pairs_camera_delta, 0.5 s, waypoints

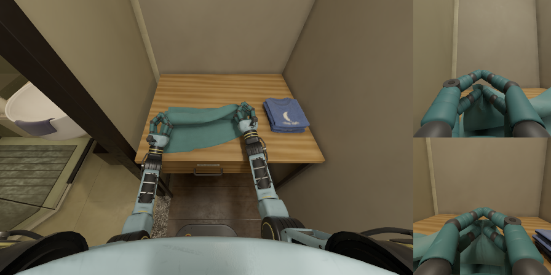R 170 -144 699, -15 -91 39, 99 -12 9, 0, tips 19 -3 130, 19 6 132, -19 9 128, -19 -8 129. L -195 -90 661, 14 -98 17, 99 13 -9, 0, tips 19 3 131, 19 -6 132, -19 -8 128, -19 8 128. Base. Head 0 55. Camera 779, 0 -57 -82

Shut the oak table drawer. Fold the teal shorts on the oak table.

R: position x=+0 y=+2 z=+0 rotation rx=+0.0 ry=-0.3 rz=-0.5 thumb thumb_x=+0 thumb_y=+30 thumb_z=-24 index index_x=+0 index_y=-46 index_z=-44 middle middle_x=+0 middle_y=-37 middle_z=-30 ring ring_x=+0 ring_y=+37 ring_z=-31 | L: position x=-1 y=+4 z=-2 rotation rx=+0.1 ry=+0.0 rz=+0.0 grip=+1 thumb thumb_x=+0 thumb_y=-31 thumb_z=-24 index index_x=+0 index_y=+45 index_z=-43 middle middle_x=+0 middle_y=+37 middle_z=-31 ring ring_x=+0 ring_y=-37 ring_z=-30 | base forward=+0 left=+0 turn_left=+0.0
